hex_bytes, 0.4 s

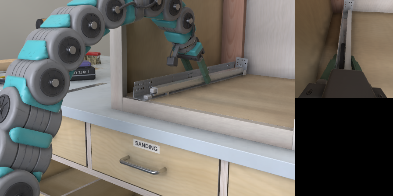R 161 211 1206, 37 78 51, 76 6 -65, 42. Camera 301, 0 22 98, 100 0 0

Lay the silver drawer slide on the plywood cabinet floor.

8017FF806800800800006
